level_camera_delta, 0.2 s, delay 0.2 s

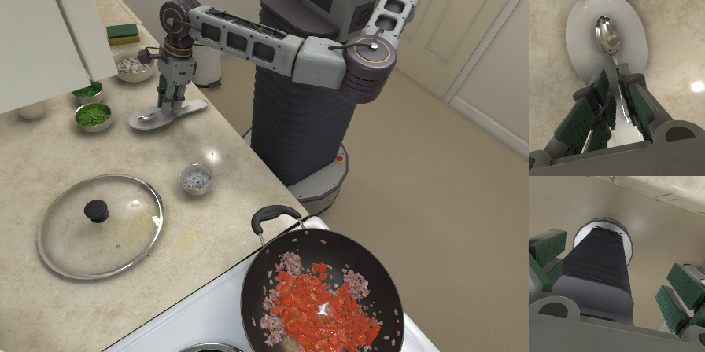R -59 323 923, 0 100 0, -59 0 81, 112. L -202 595 663, -24 96 -13, -54 -2 84, 15. Camera 637, 7 80 60, 100 -8 0

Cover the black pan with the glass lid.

R500500500500500500500 L500493500
